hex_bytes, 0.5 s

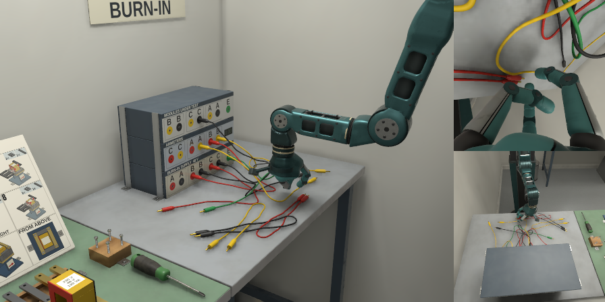R 191 550 1234, 28 79 54, 38 -61 70, 29, tips 0 29 106, 17 10 153, -17 10 152. Base. Camera 1441, 0 34 94, 100 1 0

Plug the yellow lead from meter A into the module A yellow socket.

798C19AF08636839F3CD6800800800800800800800800800800800800
